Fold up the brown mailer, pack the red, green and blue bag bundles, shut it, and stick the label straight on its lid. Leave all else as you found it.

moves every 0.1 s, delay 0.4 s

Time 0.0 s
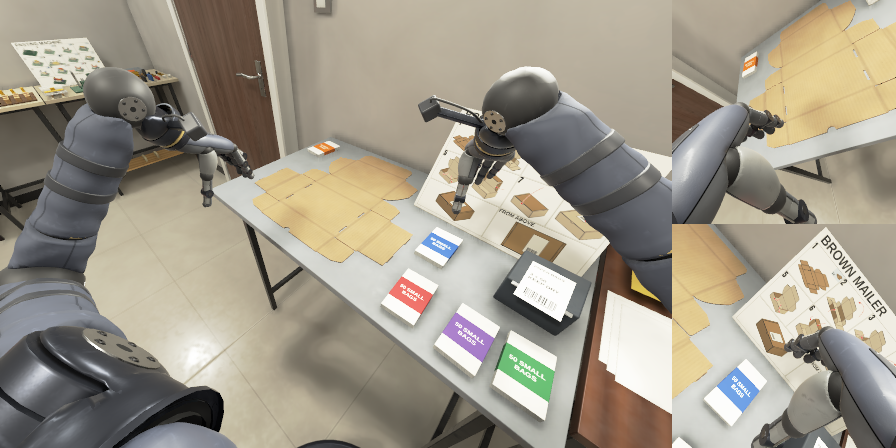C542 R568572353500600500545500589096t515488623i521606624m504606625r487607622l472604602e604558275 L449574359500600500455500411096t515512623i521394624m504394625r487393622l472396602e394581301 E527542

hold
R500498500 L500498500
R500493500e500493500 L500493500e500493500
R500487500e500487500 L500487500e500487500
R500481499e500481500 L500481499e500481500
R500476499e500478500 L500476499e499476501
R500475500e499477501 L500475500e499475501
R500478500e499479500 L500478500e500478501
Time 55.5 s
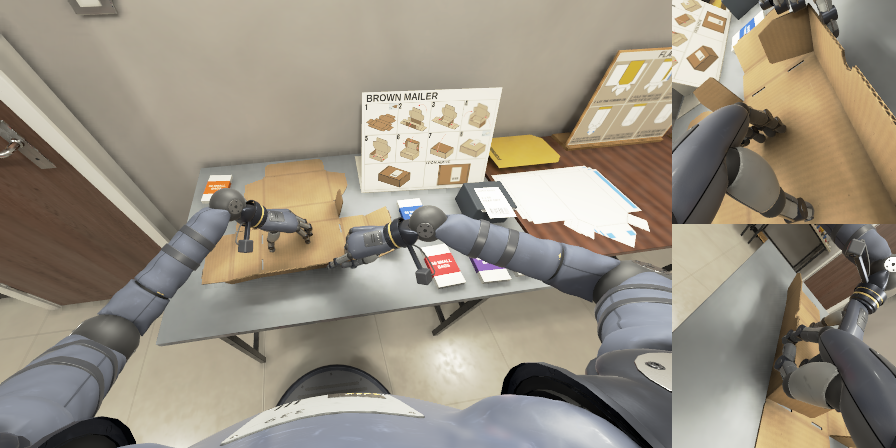C553 R517644325481597517402482489000t533578595i530611621m505540564r490538559l478537554e619592285 L473652342500600501405500468087t515504625i521403626m504399624r488400622l473402605e411611268 E494554

R502479494i499500500
R501478497
R500486500
hold
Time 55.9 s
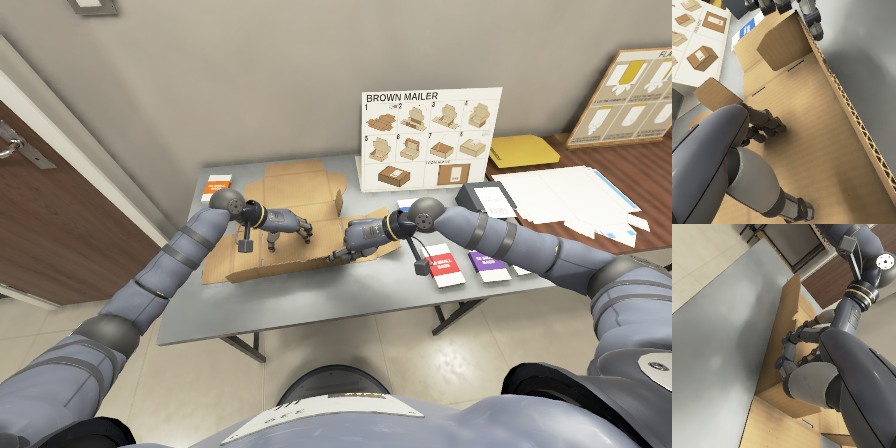C553 R517641327481597517402482489000t533578595i529609622m505540564r490538559l478537554e617591287 L473652342500600501405500468087t516504625i521403626m504399624r488400622l473402605e411611268 E494554

R500501503
hold
R505502504498502500500
R524504509491510502500
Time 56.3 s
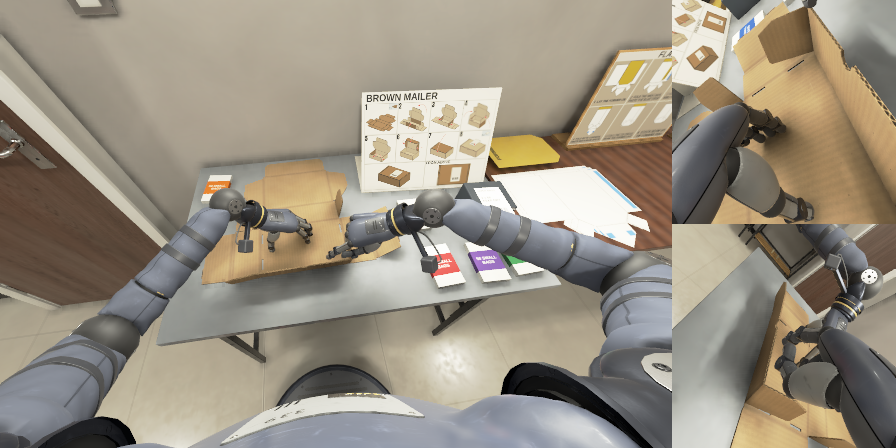C553 R517633325481597517402482489000t533578595i528609622m505540564r490538559l478537554e620588287 L473652342500600501405500468088t515504624i521403626m504399624r488400622l473402605e411611268 E494554

R544506513484517504500
R554508514481521505500
R554510513481521505500
R553512512482521505500
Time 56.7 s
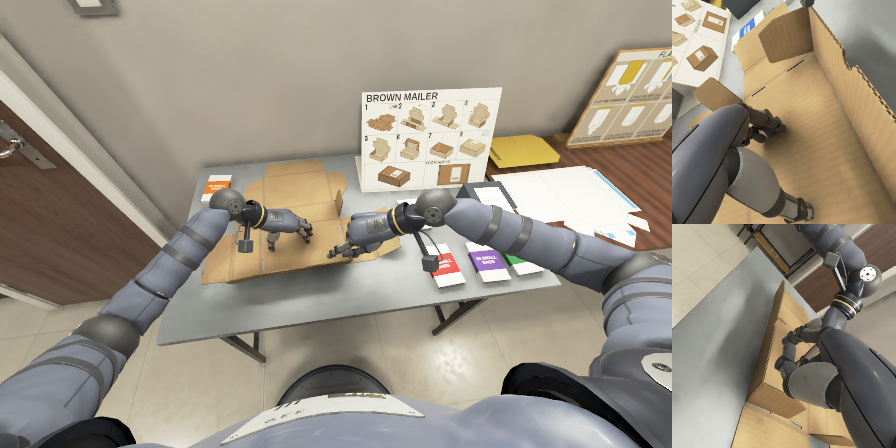C553 R519633326481597515402482492000t533578595i528609622m505540564r490538559l478537554e620588287 L473652342500600501405500468088t515504624i521403626m504399624r488400622l473402605e411611268 E494554

R553513512482520505500
R553515512482519504500
R551518512483518504500
R547522511485516504500e505494492
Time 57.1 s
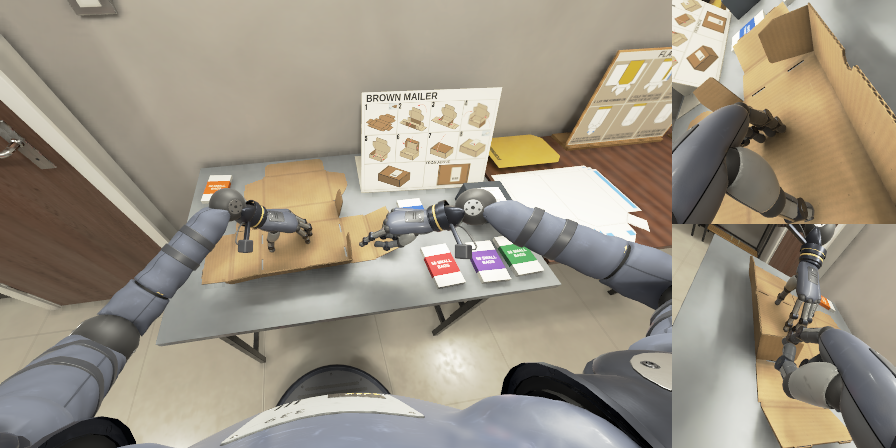C553 R540636330475597496406477526000t533578595i528610622m505540564r490538559l478537554e630582276 L473652342500600501405500468088t515504624i521402626m504399624r488400622l473402605e411611268 E494554

R538525510487514503500e501500497
R515528506492508501500
R492529501
R479522498500500500500
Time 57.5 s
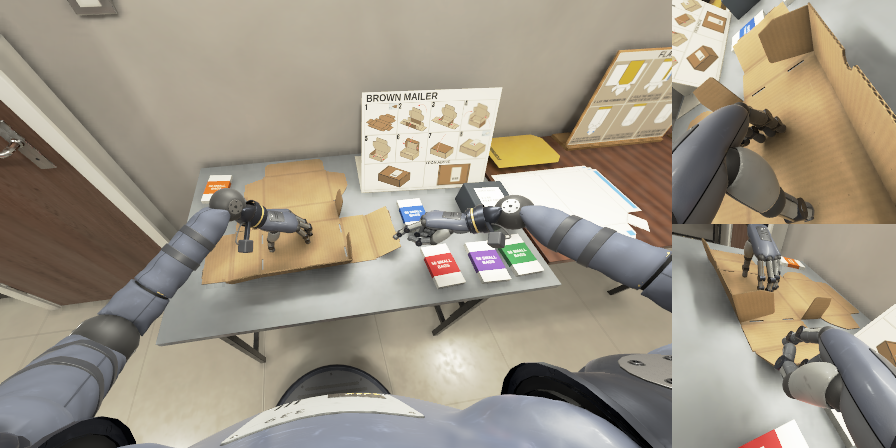C553 R562642334466592480419482556000t533578595i528610622m505540564r490538559l478537554e635577268 L473652342500600501405500468088t515504624i521402626m504399624r488400622l473402605e411611268 E494554

R475513497501500499500
R474507496501501498500
R474505496502502495500
R475502495505504491500i501500500
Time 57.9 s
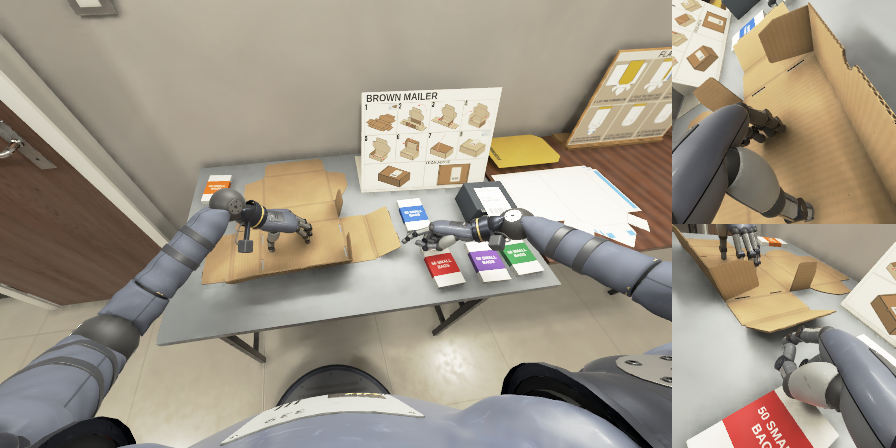C553 R566653334461589475426486565000t533578595i528610622m505540564r490538559l478537554e634580268 L473652342500600501405500468088t515504624i521402626m504399624r488400622l473402605e411611268 E494554

R476498495506506491500
R477492497505504495500i501501500
R478489498
R481485499i501501499
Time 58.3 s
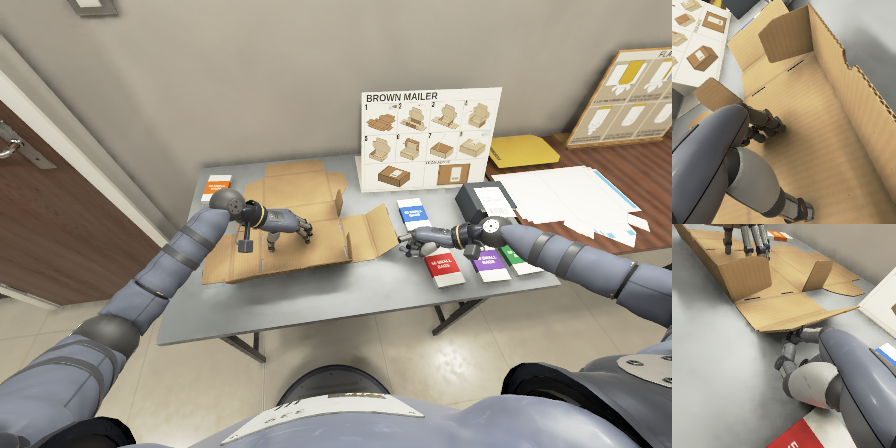C553 R556656332466591478426488567000t533578595i528609622m505540564r490538559l478537554e632583270 L473652342500600501405500468088t515504624i521402626m504399624r488400622l473402605e411611268 E494554

R483483498
R483482499e499495507
R481484500i504504498
R479487500
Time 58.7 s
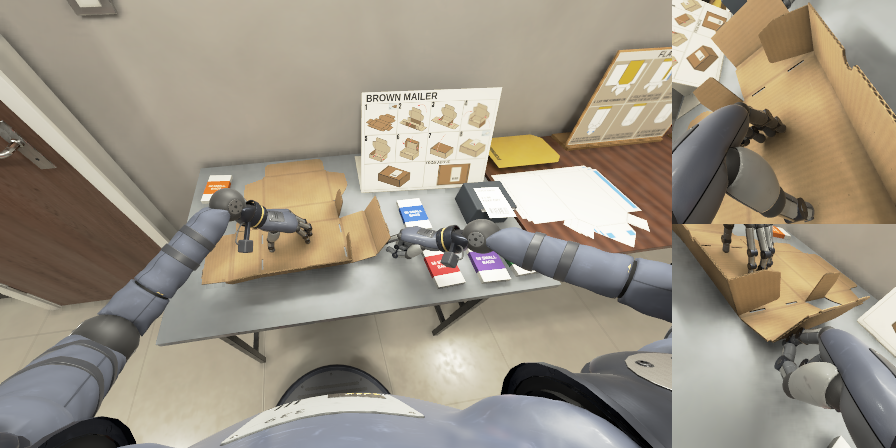C553 R547652330471595486429489570000t533578595i527608623m505540564r490538559l478537554e633580272 L472652342500600501405500468088t515504624i521403626m504399624r488400622l473402605e411611268 E494554

R477490500
R476494500
R481497502
R504502504
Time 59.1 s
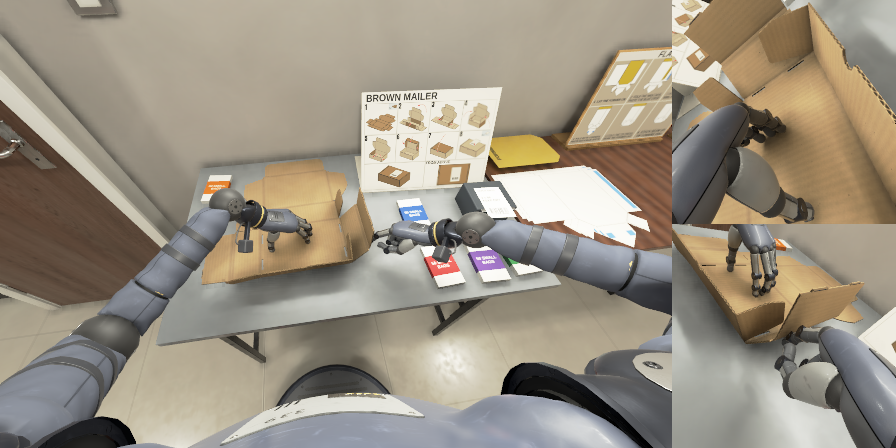C553 R540644329471595486429488570000t533578595i529608621m505540564r490538559l478537554e632578274 L473652342500600501405500468088t515504624i521402626m504399624r488400622l473402605e411611268 E494554

R527505507500497498500i501503499
R539501512501491495500i500502500
R539492518502485493500
R533484521504481493500
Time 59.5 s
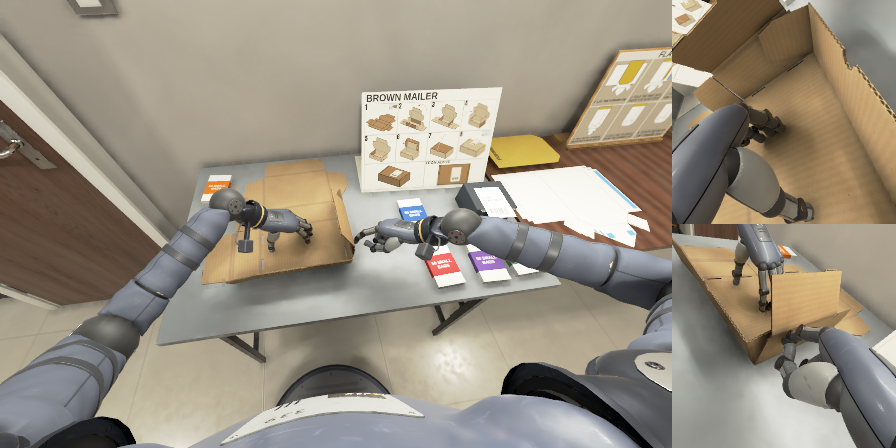C553 R532642328471595485429489569000t533578595i530609621m505540564r490538559l478537554e629582278 L473652342500600501405500468088t515504624i521402626m504399624r488400622l473402605e411611268 E494554

R525480521506478496500i499499500 L498513498
R512477520508478500500 L498503498
R500474519509478504500i499499500 L498489498
R494473517510478505500 L496470497
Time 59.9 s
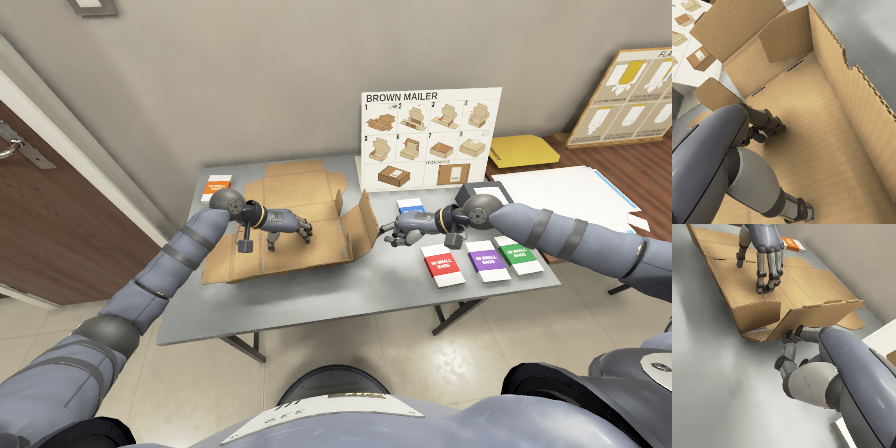C553 R547640333480597484419493558000t533578595i530611621m505540564r490538559l478537554e632576276 L473652342500600501405500468088t515504624i521402626m504399624r488400622l473402605e411611268 E494554

R494472515511478506500 L494453496t500502500m500503500
R493472514511479506500 L493447494
R494475513509481506500 L493452495
R496486509505488504500 L495472498
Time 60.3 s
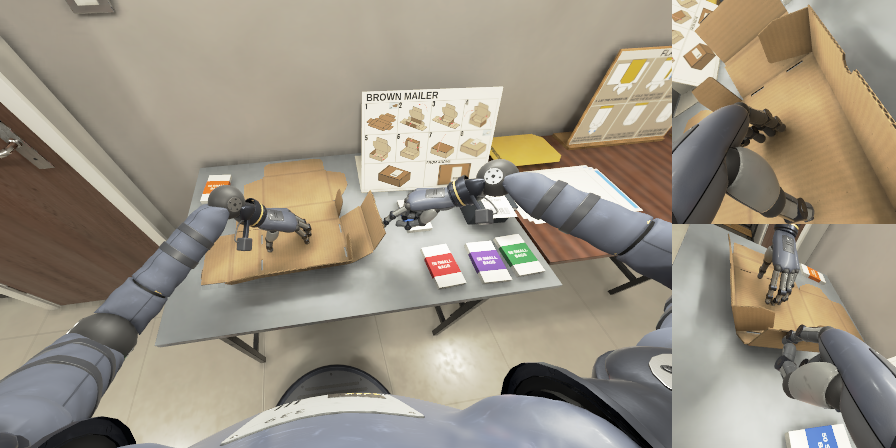C554 R551629340483598491405486528000t533578595i529610621m505540564r490538559l478537554e631574278 L472649340497600499405497468089t515504624i521401626m504398625r488400622l473402605e410610267 E494554

hold
L500500500
hold
hold
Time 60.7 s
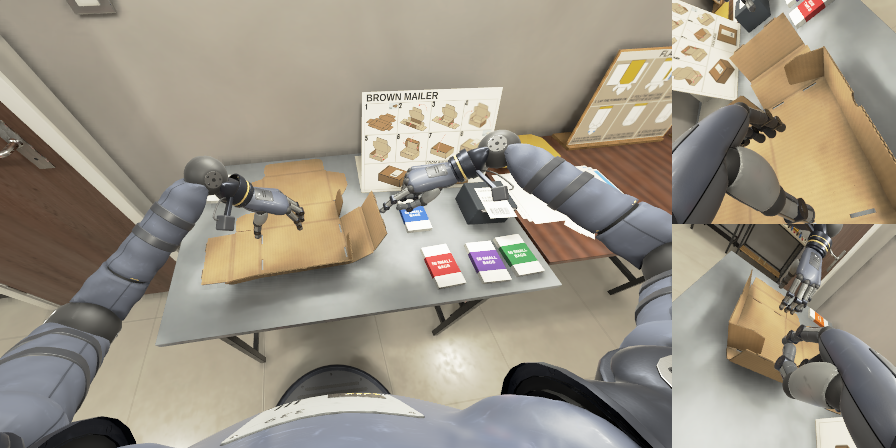C554 R549618347476597499403476497000t533578595i529610621m505540564r490538559l478537554e626576285 L469629339496600499405496468090t515506624i521401626m504401625r488400622l473402605e406604272 E494554

hold
R501501499
hold
hold
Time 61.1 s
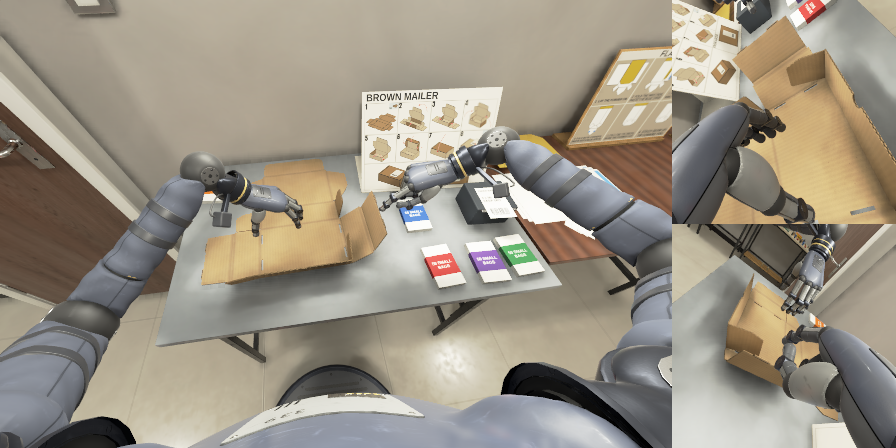C554 R548618347475597499403475495000t533578595i529610621m505540564r490538559l478537554e625577286 L469628338496600499405496468090t515506624i521401626m504401625r488400622l473402605e405603272 E494554

hold
Rt500497503i499500501m500500502
Rt499482517i497499502m500499514r500499503l501500502
Rt493452531i495497503m500513544r500498527l502495514
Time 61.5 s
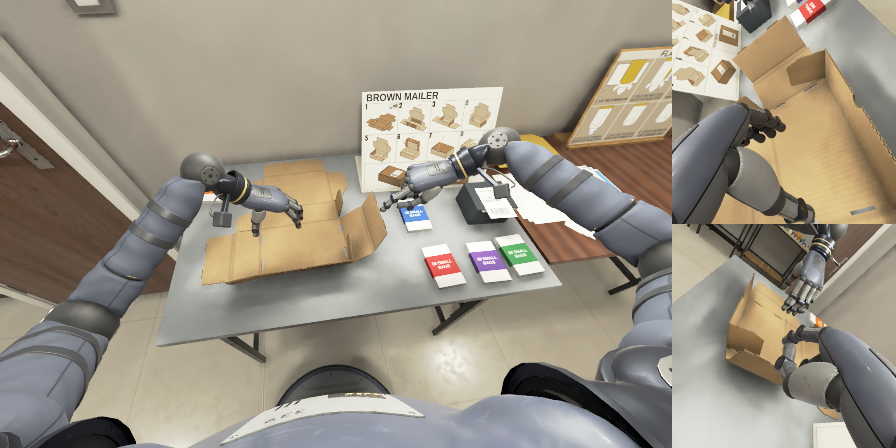C554 R549618347475597499403475496000t533578595i529610621m505540564r490538559l478537554e626577286 L469628338496600499405496468090t515506624i521401626m504401625r488400622l473402605e406603272 E494554

Rt487427527i494496502m499547557r497529559l499509543
Rt487435513i495496501m499558544r497558557l494543552
Rt488452498m499548518r497570533l492566533
Rm499525502l496555507
Rt496488497m500514500
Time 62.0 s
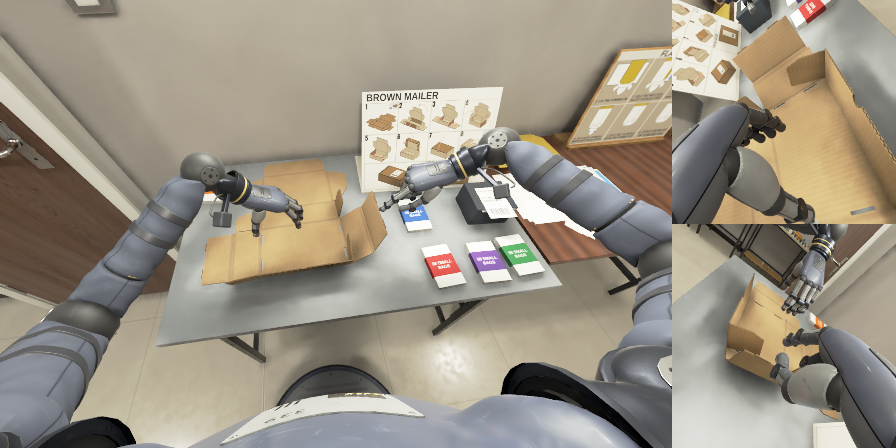C554 R549618347475597499403475496000t531561612i526610623m505538581r491535566l479535558e626577286 L469628338496600499405496468090t515506624i521401626m504401625r488400622l473402605e406603272 E494554

Rr500506499l500510496
Rl500506497
Li500499500m500502500
Rl500503498 Lt500502500i498497500m500520497r500512500l500502501
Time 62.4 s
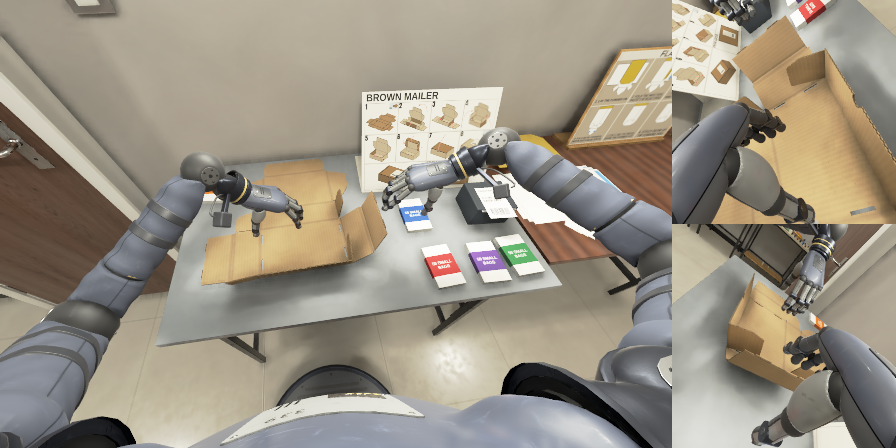C554 R549618347475597499403475496093t516492624i521602626m504598625r487601623l472592608e626577286 L469628338496600499405496468090t515506624i521401626m504401625r488400622l473402605e406603272 E494554

Lt500504499i496495499m501546478r500536491l502526504
Lt500505499i495495498m501549460r502557464l506553490
Lt500504499m501533456r503545449l507555462
Li498498499r502522459l504532453
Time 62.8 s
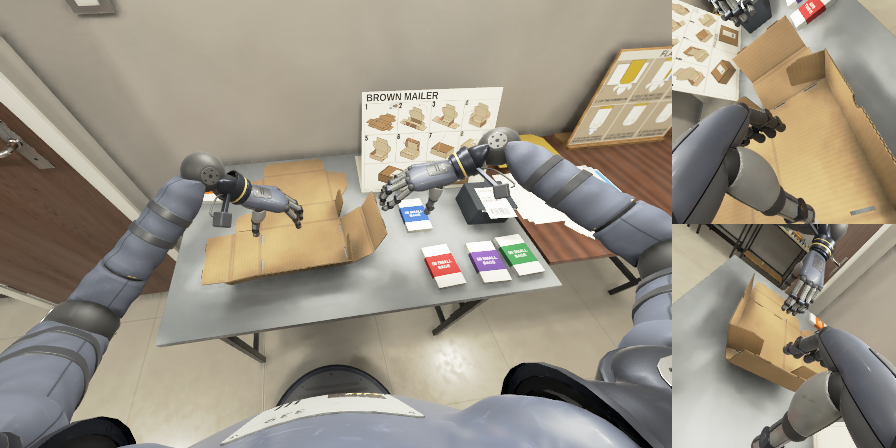C554 R549618347475597499403475496096t515488623i521601626m504606626r487607622l472603603e626577286 L469628338496600499405496468090t515506624i521401626m504401625r488400622l473402605e406603272 E494554

hold
Lm501500496r500500496
Lr500500498
Lr500500498l501500498
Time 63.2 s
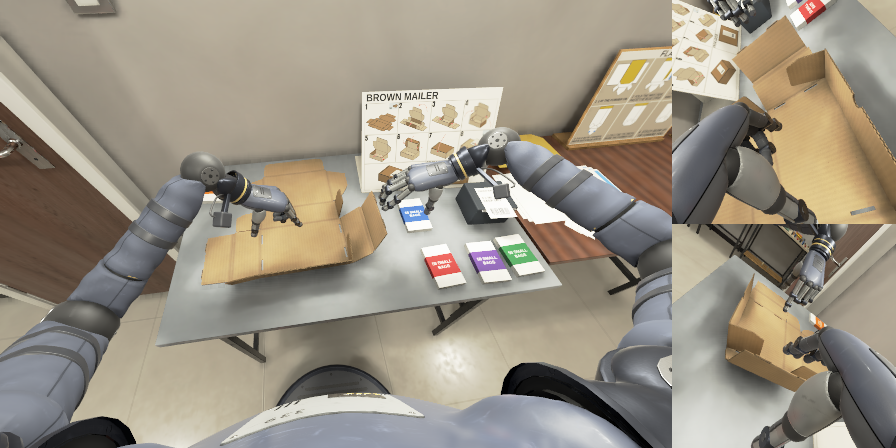C554 R549618347475597499403475496096t515488623i521601626m504606626r487607622l472604602e626577286 L469628338496600499405496468070t515511623i516397625m505454588r489457589l478454595e406603272 E494554

R490500500500500497500t500507502i500498500m500496500r500495500l500497502 L497502502t500493501i499508501m500500499r500499496l500499497
R469500502500501491500i500498500e486497520 L489506507500499499500t500489501i499512501
R451499503501502486500m500496499l500497502 L481509511500498499500t500487501i500511500
R443498502501502486500t500503501i500506499m500501500r500497499l500497502 L478511513501497498500t500489498
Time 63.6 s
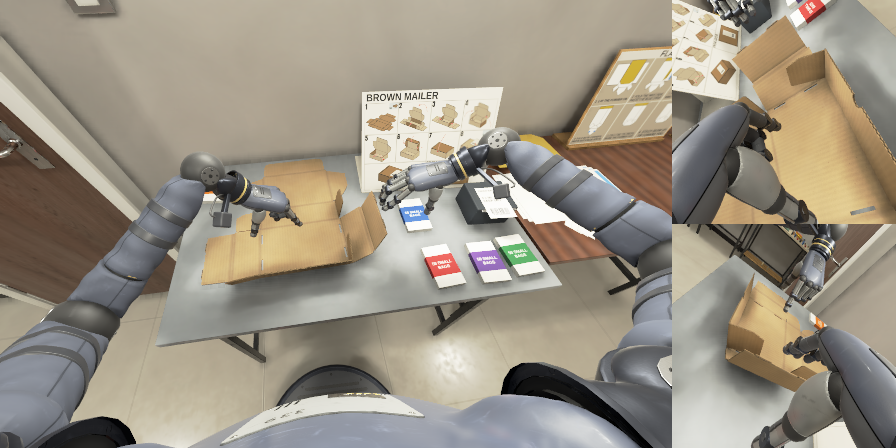C554 R549618347475597499403475496096t515488623i521601626m504606626r487607622l472604602e626577286 L469628338496600499405496468070t515512623i516396624m506456575r490460569l479462562e406603272 E494554

R444501499501501488500t500511502i500502500m500499501 L479511513501497498500t500489491i500507489
R448507498500501491500t500499500i500503499m500499500 L480511512501497499500t501487483i501512482
R451513497500501494500t500507501i500499500m500495500 L481511512501497499500t501490485i501511484
R453520497500501496500t500515501i500494501m500493500e464507521 L481511512501497499500t499494494i500504496
